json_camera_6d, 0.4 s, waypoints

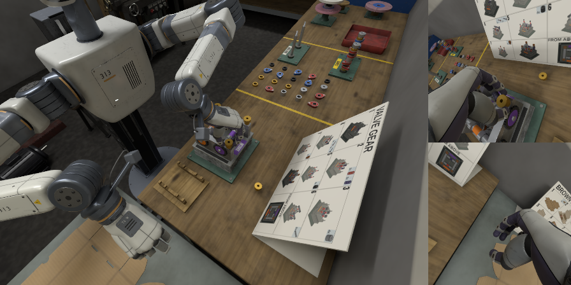R -138 226 492, 6 59 80, 83 43 -37, 24, tips 15 27 124, 23 66 126, 7 67 125, -9 40 66, -21 39 59. L 44 -2 612, 6 60 80, -96 26 -13, 20, tips 14 -28 124, 25 -63 126, 6 -64 126, -10 -40 66, -21 -39 59. Camera 657, -6 -59 -80
{"right": {"position": [-0.138, 0.226, 0.492], "rotation": [0.562, -0.683, 0.467, 0.825, 0.425, -0.372], "gripper": 0.024, "thumb": [0.015, 0.027, 0.124], "index": [0.023, 0.066, 0.126], "middle": [0.007, 0.067, 0.125], "ring": [-0.009, 0.040, 0.066], "little": [-0.021, 0.039, 0.059]}, "left": {"position": [0.044, -0.002, 0.612], "rotation": [0.284, 0.756, -0.590, -0.957, 0.261, -0.126], "gripper": 0.020, "thumb": [0.014, -0.028, 0.124], "index": [0.025, -0.063, 0.126], "middle": [0.006, -0.064, 0.126], "ring": [-0.010, -0.040, 0.066], "little": [-0.021, -0.039, 0.059]}}

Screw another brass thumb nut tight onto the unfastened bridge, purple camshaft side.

{"right": {"position": [-0.138, 0.225, 0.492], "rotation": [0.562, -0.683, 0.466, 0.825, 0.425, -0.372], "gripper": 0.024, "thumb": [0.015, 0.028, 0.124], "index": [0.023, 0.066, 0.126], "middle": [0.007, 0.067, 0.125], "ring": [-0.009, 0.040, 0.066], "little": [-0.021, 0.039, 0.059]}, "left": {"position": [0.044, -0.003, 0.612], "rotation": [0.258, 0.767, -0.587, -0.964, 0.243, -0.107], "gripper": 0.004, "thumb": [0.016, -0.035, 0.123], "index": [0.023, -0.057, 0.125], "middle": [0.006, -0.059, 0.124], "ring": [-0.010, -0.040, 0.064], "little": [-0.021, -0.040, 0.058]}}
